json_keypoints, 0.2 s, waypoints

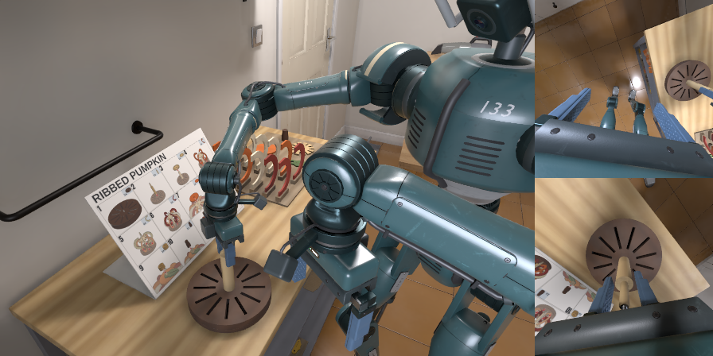R 493 -212 142, 0 0 -100, 0 100 0, 37. L 477 110 327, 0 0 -100, 0 -100 0, 110. Base. Camera 686 334 719, -41 -73 -54, -87 49 -1
{"right": {"points": [492.4, -212.6, 262.3, 492.6, -240.9, 142.3, 492.5, -184.0, 142.3]}, "left": {"points": [476.7, 109.6, 446.6, 476.6, 44.5, 326.6, 476.6, 174.5, 326.6]}, "base": [0.0, 0.0, 0.000]}

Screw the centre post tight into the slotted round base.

{"right": {"points": [492.5, -212.8, 262.3, 506.9, -237.1, 142.3, 478.4, -188.0, 142.4]}, "left": {"points": [476.7, 109.5, 446.7, 476.7, 44.5, 326.7, 476.7, 174.5, 326.7]}, "base": [-0.1, -0.1, 0.000]}
